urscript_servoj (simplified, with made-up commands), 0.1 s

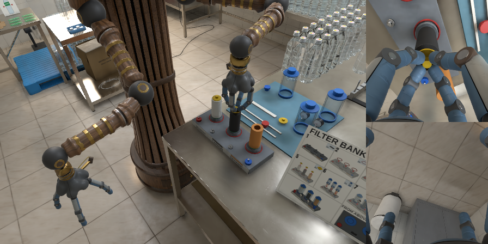R joints -16 58 89 88 -57 -90 -62, 625 -553 -7, 0 0 -100, 99 -17 0, 195, tips 0 -110 179, 109 0 179, 0 109 179, -109 0 179. L joints 48 85 -93 111 83 -88 5, 645 194 202, 2 -1 -100, -53 85 -2, 15, tips 0 18 178, 18 0 178, 0 -17 178, -17 0 178. Torso joints 445. Base. Camera 1322 -325 924, -68 26 -69, 43 90 -8
right: servoj([-0.2868, 1.0054, 1.5571, 1.5370, -0.9971, -1.5625, -1.0750])
right: rq_move(0)
right: set_thumb([0.000, -0.110, 0.179])
right: set_index([0.109, 0.000, 0.179])
right: set_middle([0.000, 0.109, 0.179])
right: set_ring([-0.109, 0.000, 0.179])
left: servoj([0.8386, 1.4826, -1.6267, 1.9372, 1.4466, -1.5331, 0.0955])
left: rq_move(236)
left: set_thumb([0.000, 0.018, 0.178])
left: set_index([0.018, 0.000, 0.178])
left: set_middle([0.000, -0.017, 0.178])
left: set_ring([-0.017, 0.000, 0.178])
set_torso([0.445])
set_base([0.000, 0.000, 0.0000])

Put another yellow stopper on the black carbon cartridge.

right: servoj([-0.2884, 1.0065, 1.5564, 1.5411, -0.9980, -1.5648, -1.0764])
left: servoj([0.8799, 1.5092, -1.6055, 1.9390, 1.4719, -1.5435, 0.0844])
left: rq_move(220)
left: set_thumb([0.000, 0.024, 0.179])
left: set_index([0.023, 0.000, 0.178])
left: set_middle([0.000, -0.024, 0.179])
left: set_ring([-0.024, 0.000, 0.179])
set_torso([0.444])
set_base([0.000, 0.000, -0.0003])
